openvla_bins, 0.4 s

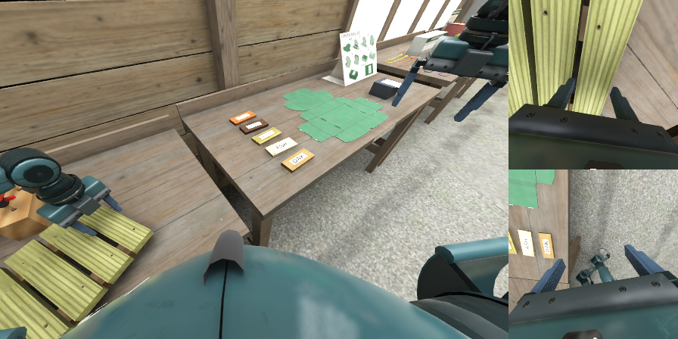R 392 -141 383, -1 67 74, 84 40 -36, 110. L -414 137 468, 0 68 74, 39 -68 62, 66. Base. Camera 502, 0 -68 -73

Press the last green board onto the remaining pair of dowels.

128 128 128 128 128 128 255 128 125 125 128 128 128 153 128 128 128
